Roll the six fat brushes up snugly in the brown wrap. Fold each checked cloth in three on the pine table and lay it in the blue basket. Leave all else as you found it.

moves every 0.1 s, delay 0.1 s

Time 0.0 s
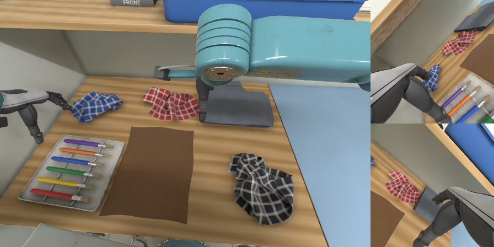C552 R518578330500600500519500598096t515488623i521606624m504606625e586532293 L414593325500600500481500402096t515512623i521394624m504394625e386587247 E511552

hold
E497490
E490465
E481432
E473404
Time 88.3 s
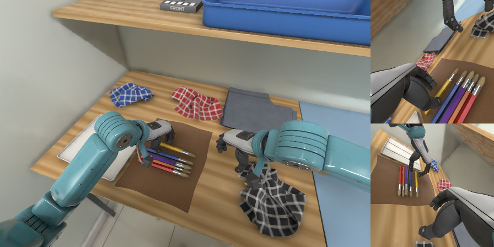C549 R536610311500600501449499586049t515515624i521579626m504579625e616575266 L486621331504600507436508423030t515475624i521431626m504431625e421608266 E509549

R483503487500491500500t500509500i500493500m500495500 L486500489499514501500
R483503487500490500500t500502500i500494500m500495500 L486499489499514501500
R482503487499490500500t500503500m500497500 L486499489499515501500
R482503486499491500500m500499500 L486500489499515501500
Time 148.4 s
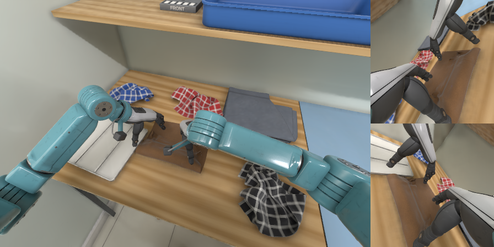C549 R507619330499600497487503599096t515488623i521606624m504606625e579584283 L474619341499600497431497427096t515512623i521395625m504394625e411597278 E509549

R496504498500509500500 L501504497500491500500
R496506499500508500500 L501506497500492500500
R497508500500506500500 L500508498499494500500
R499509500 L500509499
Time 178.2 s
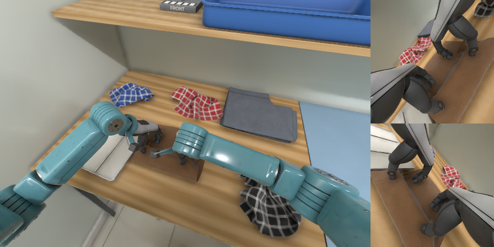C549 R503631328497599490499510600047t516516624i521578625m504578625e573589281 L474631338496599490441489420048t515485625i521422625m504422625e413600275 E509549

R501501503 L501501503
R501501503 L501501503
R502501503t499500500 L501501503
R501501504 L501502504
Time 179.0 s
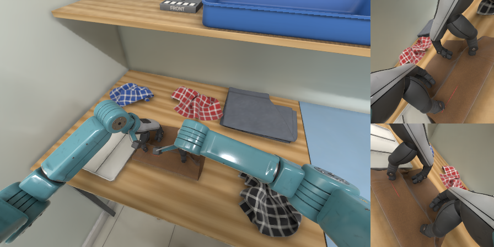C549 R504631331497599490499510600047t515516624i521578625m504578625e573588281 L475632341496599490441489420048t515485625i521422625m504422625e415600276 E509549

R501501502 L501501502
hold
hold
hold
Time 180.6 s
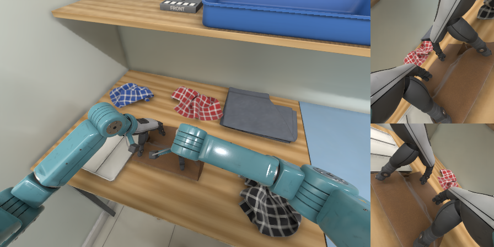C549 R503628329499600496499504600096t515488623i521605624m504606625e572589281 L474628338499600497441497419096t515512623i521395624m504394626e411601272 E509549

R497500493502500499500 L497500492
R497501492 L498500492501500500500
R498501493501500500500 L498501492502500500500
R498502494501500500500 L498502493
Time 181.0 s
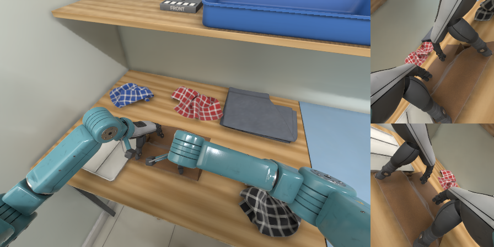C549 R501628326499600499500501600096t515488623i521605624m504606625e572590280 L473628335500600500441500419096t515513623i521395624m504394626e409601268 E509549

R498503495 L498503495
R498504496501500499500 L498504497501500500500
R499505498 L499506497
R500506499 L499506498
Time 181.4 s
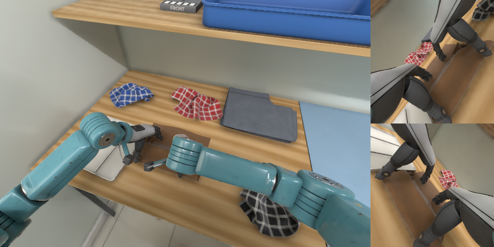C549 R501630324500600500500500600096t515488623i521605624m504606625e571591279 L472630334500600501441501419096t515513623i521395624m504394626e407601266 E509549

R500506499 L500506499501500499500
R500505500 L500505500
R500503500501500500500 L500504500500500500500
R500502500
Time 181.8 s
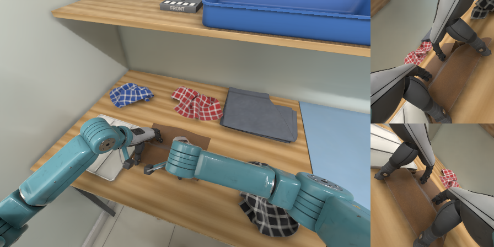C549 R501632324500600501500499600096t515488623i521605624m504606625e571592278 L472632333501600502441502419096t515513623i521395624m504394626e407602264 E509549

hold
hold
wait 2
R500502500 L500502500
R500504500 L500504500
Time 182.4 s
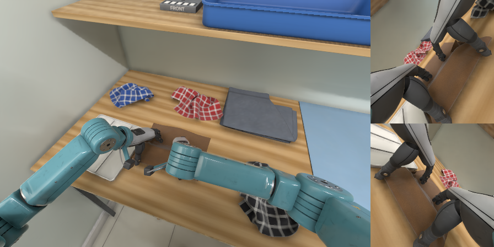C549 R501633324500600501500499600096t515488623i521605624m504606625e571592278 L472633333501600501441501419096t515513623i521395624m504394626e407602264 E509549

R500505499 L500505499
R501504500 L500504499
R501502500
L500501500
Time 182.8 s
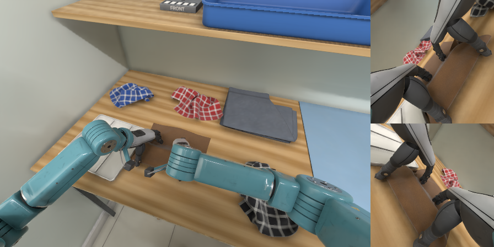C549 R501634324500600501500499600096t515488623i521605624m504606625e571593277 L472634333500600501441501419096t515513623i521395624m504394626e407602264 E509549

hold
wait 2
Rt500502501i500498501m500498500 L500500499t500497501i500502501m500502500
R499500499t500504501i500496501m500497500 Lt500495502i500506502m500501500
R499500498m500496500 L499500498t500492502i500508502m500502500
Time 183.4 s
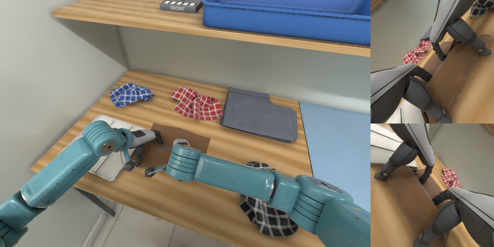C549 R501634324500600501500499600096t515489623i521603625m504604625e571593277 L472634333501600501441501419096t516510624i521397625m504395626e407602264 E509549

R499500498i500497500 L499500498t500496501i500503501m500504500
R499500498t501503501i500498500m500499500 L499500498i500500499
R499500498t501506502i500496501m500499500 L499500498499500500500t499499499i500501499m500504499
R499500498t500502500i500499500 L500500498t499500500i500501500m500499500
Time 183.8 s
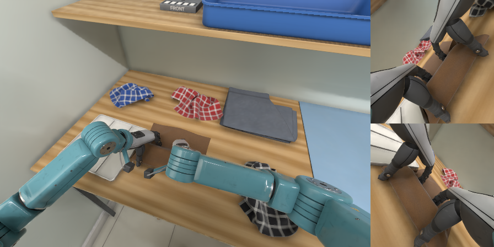C549 R501634323500600501500499600090t515495625i521599626m504602625e571593277 L472634332501600501441501419091t515506624i521401625m504399625e407602263 E509549

Rt500502500i500497500m500498500 L500500498t500497501i500501501m500501500
R500500498t500498499i500499500m500498500 L499500498t500501500i500502500m500503500
R499500498t500502499i500497500m500495500 L499500498t500499500i500503500
R499500498t500503500m500495500e501498502 L499500498t500500499i500502499m500505500
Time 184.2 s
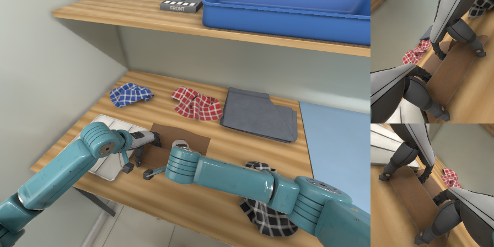C549 R500634322500600501500499600087t515496625i521597626m504599625e571593277 L472634331501600501441501419087t515505625i521403626m504401625e406602262 E509549

R499500498t500502500m500499500 Lt500498499i500503499m500505500
R500500498t500506501i500495500m500498500 L500500498t500497500i500503500m500505500
Rt500504500m500495500 L500500498t500496500i500504500m500505500
R500500498 L499500498t500495500m500503500
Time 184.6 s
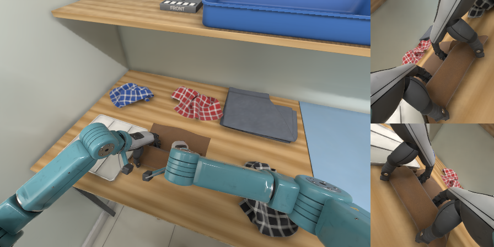C549 R500634321500600501500499600078t515501625i521593625m504595625e571593277 L472634330500600501441501419080t515501625i521407625m504407625e406602262 E509549

R499500498t500502499i500497500m500495500 L499500498i500504500m500503500
R499501498t500501500i501500500m500499500 L499500498t500496500
R499501498t500504500i500496500m500498500 L499500498t500498500
Rt500507500i500494500m500497500 L499500498t500494501i500506501m500503500
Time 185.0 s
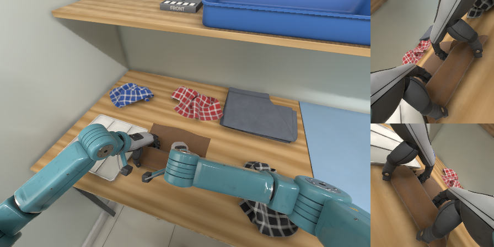C549 R500634320500600501500499600073t516503625i521591625m504590625e571593277 L471634329501600501441501419073t515498625i521409625m504410625e405602261 E509549

R499500498
R499500498t500506500i500494500m500497500 L499501498t500494500i500506500
R499500498t500507500i500493500m500497500 L499501498
Ri500492500 L499500498
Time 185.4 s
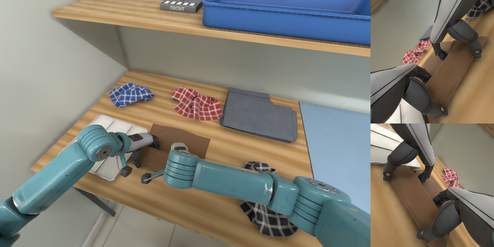C549 R499634320500600501500499600069t516504624i521590625m504587625e571593277 L471634329501600501441501419071t516496625i521409625m504412625e405602261 E509549

R499500498m500498500 L500500498t500494500i500506500m500502500
Rt499507500m500498500 L500501498i500507500
R499501498i500492501 L499501498t500493500
Rt499508500 Li500508501m500502500
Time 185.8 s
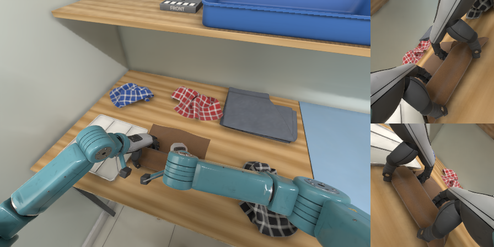C549 R499634319500600502500498600068t516505624i521590625m504586625e570593277 L471634328501600501441501419069t516495624i521409625m504414625e404602260 E509549

R500502498
L500502499t499493500
hold
Li500508500
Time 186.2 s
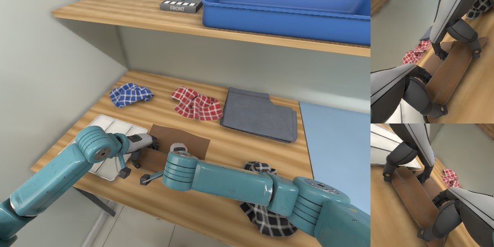C549 R499634319500600502500498600067t516506624i521590625m504586625e570594277 L471634328501600501441502419068t516495624i521409625m504414625e404602260 E509549

hold
hold
hold
hold
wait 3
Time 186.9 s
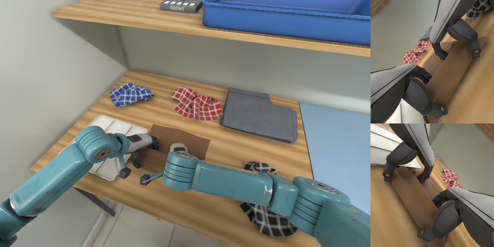C549 R499634319500600502500498600067t516506624i521590625m504586625e570594277 L471634328501600501441501419068t516495624i521410625m504414625e404602260 E509549

hold
hold
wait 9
R501502500497499501500i500491500m500498500 L500502500497501501500t500492500i500509500m500502499
R501502500495499502500t500508500 L500501500495501502500
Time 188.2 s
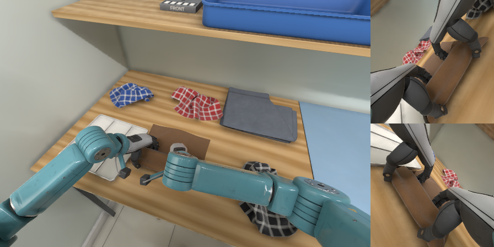C549 R499633319499600500499500600067t516506624i521590625m504585625e571593277 L471634328500600499441499419067t516495624i521411625m504414625e405602261 E509549

R501502500493500502500i500490500 L501501500494501503500m500502500
R501502500493500501500 L501501500494501502500t499493500
R501502500494499501500 L500500501494500502500
R500502500494499501500t499509500 L500500501494500502500
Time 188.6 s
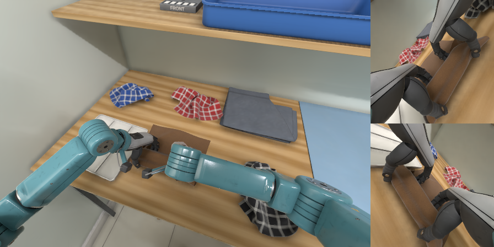C549 R499633319497600493499507600067t516505624i521590625m504585625e571593277 L471633328497600492441492420068t516495624i521411625m504414625e406601265 E509549

R501502500493500502500m500498500 L501501501494501502500
R501502500493500502500 L501501501494501502500
R501502500493499502500 L500501500494500502500
R501502500493499501500 L500501501494500502500
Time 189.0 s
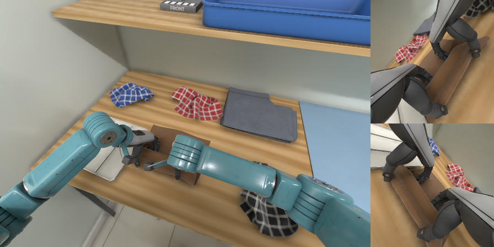C549 R499632319494598484499516599067t516505624i521590625m504585625e571592278 L471633328494598483441483421067t516495624i521411625m504414625e408601269 E509549

R501503500493499501500 L500501501494501502500
R500503499493499501500 L500501501494501502500
R500503499493499502500 L500502500494500502500
R501503499493500502500 L500502500494500502500t499492500m500502500
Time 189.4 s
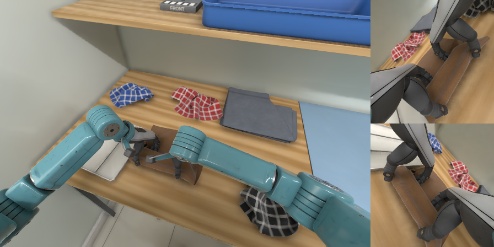C549 R499632320491597476498524597066t516505624i521589625m504584625e571592278 L471632328492597476441476423067t516495624i521412625m504415625e411600273 E509549

R501503500493500502500t499510500 L500502500494500502500
R501503500493499501500 L500502501494501502500
Rm500498500 L500502500
L500502499498500501500m500502500
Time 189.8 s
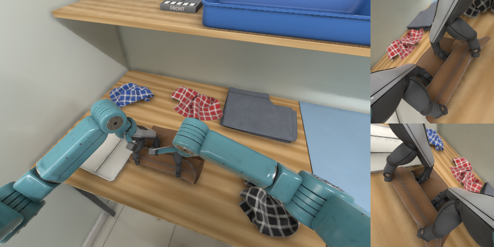C549 R499631320490595471497529596065t516506624i521588625m504584625e570591279 L471632329490595471442471424066t517495624i521412625m504415625e412599276 E509549

Rt499508500
hold
Li500507500
Lt499492500
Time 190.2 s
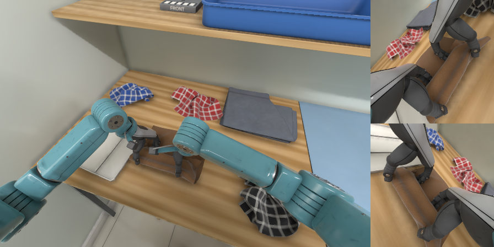C549 R499631320490595471497529596065t516506624i521588625m504584625e570591279 L471631329490595471442470424066t516495624i521413625m504416625e413599276 E509549

hold
hold
hold
hold
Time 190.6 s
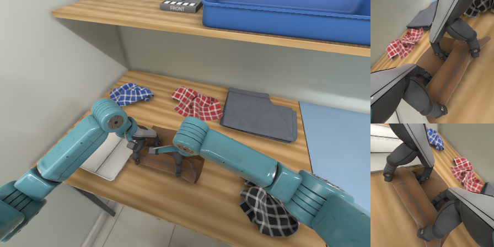C549 R499631320490595471497529596065t516506624i521588625m504584625e570591279 L471631329490595471442470424066t516495624i521413625m504416625e413599276 E509549

hold
hold
Rt499509500i500492500 Lm500502500
hold
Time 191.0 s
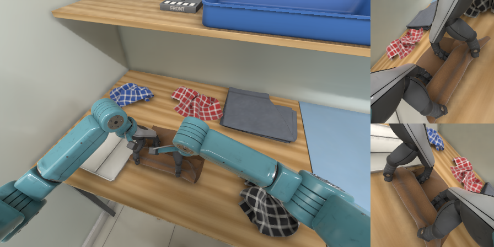C549 R499631320490595471497529596064t516506624i521587625m504584625e570591279 L471631329490595471442470424065t516495624i521413625m504416624e413599276 E509549

R500504498498500500500t499510500 L499503500498500501500
R500504499496500501500 L499502501496500501500
R501503499494500501500 L500502501494500501500
R501503499493500501500m500498500 L500502501494500502500
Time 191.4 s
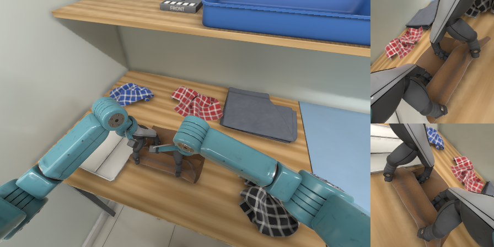C549 R499631320488593466497534594064t516506624i521587625m504583625e570591279 L471631329489593466442466426065t516495624i521413625m504416624e414599278 E509549

R501503500493500501500 L500501501494500502500
R501503500493499501500 L499501501494500502500
R501502500493499501500 L500501501494500502500
R501502499493500501500 L500501501494500503500
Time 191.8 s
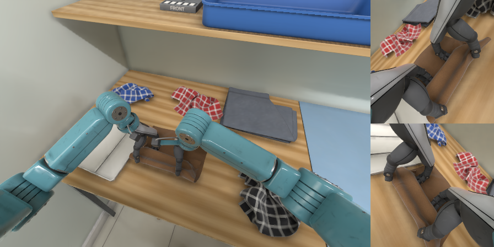C549 R500630320487590459496541591063t516507624i521587625m504583625e569590280 L471631329487590458443459429064t516494624i521414625m504417624e416598281 E509549

R501502500494500501500t499509500 L500501502494500502500t499492500
R501502500494500502500t499508500m500499500 L500501502494500502500i500506500
R501502501494500502500t499509500 L500500502495500502500t500491500
R501502501494500501500t499508500i500493501m500498500 L500500502495500502500t500491500i500506500m500503500
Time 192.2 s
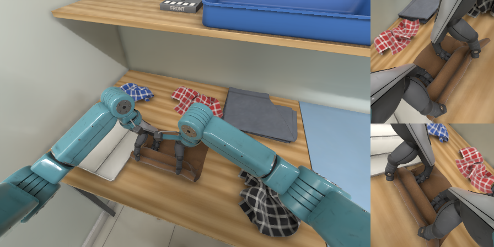C549 R500630320484587452496548588057t516510625i521583625m504582625e568590280 L471630329485587452445453432057t515490624i521418625m504418624e419597285 E509549

R501500501494499501500t500507499i500494500m500498499e499494504 L501499502495501502500i500505500
R501500501494499502500m500498500 L501500502494501502500t500493499i500506500m500504500
R501500502494500502500t500506500i500495500m500497500 L501500502495500502500e503493510
R501500502495500501500t500505500i500495500 L501500502495500502500t500496500m500503501
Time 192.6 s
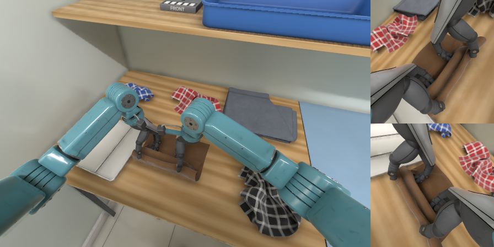C549 R500630320483582445494555583048t516516624i521578625m504580625e568588282 L471630330482582446446446436046t516483624i521423625m504421624e421595288 E509549

R501499502496500501500t500497500i500502500m500501500 L500499502496500501500t499503501i500498501m500498501e500492508
Ri500504500m500503500 Lt499506501i500495501m500497501
Li500496500
Ri500502500 Lm500498500
